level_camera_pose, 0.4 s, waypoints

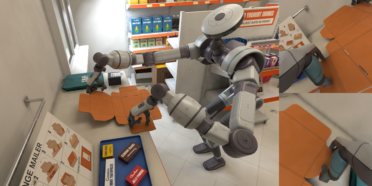R -329 651 1102, 25 96 8, -92 26 -28, 30, tips 24 23 133, 24 93 136, 9 55 93. L -26 686 777, -1 100 0, 97 1 24, 51, tips 21 -9 153, 21 -106 155, 9 -54 93. Base. Camera 1509, -2 52 86, 100 3 0
R418663526525596508408526472030t500500500i500500500m500500500 L493672444499600500597501524051t500500500i500500500m500500500 B500500500

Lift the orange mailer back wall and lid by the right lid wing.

R429644528523597507407524472030t500500501i500500499m500499499 L494676444501600500597499524054t501502500i501499500
